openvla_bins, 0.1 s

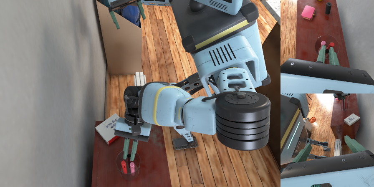R -41 -312 847, 37 92 7, -92 38 -9, 110. L -38 210 665, -15 96 23, -98 -18 11, 13. Camera 1541, 1 -59 -81

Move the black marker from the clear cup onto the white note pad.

128 128 128 128 128 128 255 128 124 123 128 128 128 0
